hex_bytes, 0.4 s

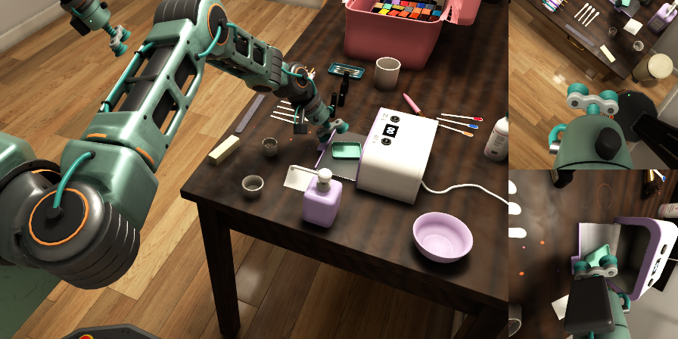R 169 707 836, 59 81 1, 81 -59 -3, 40. L -287 465 851, 48 87 11, 3 11 -99, 40. Camera 1506, -2 70 71, 100 3 0

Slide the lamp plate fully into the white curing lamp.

85C6F37FD59F8087DF000800800800800800800000
